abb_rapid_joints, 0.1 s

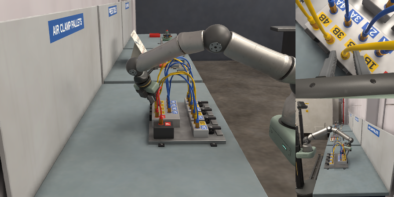R joints -7 59 -37 67 0 74 112, 604 -228 91, -36 -43 -83, -77 64 0, 32. Torso joints 485. Base. Camera 587 1189 552, 3 -95 -30, -100 -3 -2
MoveAbsJ [-7.2,59.2,-36.8,67.0,-0.1,74.0,112.2], vmax, fine, tool0;
g_MoveTo 31.8;
Set_torso [485.2];
Set_base [0.0,0.0,0.0];

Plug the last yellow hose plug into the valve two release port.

MoveAbsJ [-7.3,59.0,-36.8,66.4,-0.2,74.8,112.2], vmax, fine, tool0;
Set_base [0.0,-0.1,0.0];
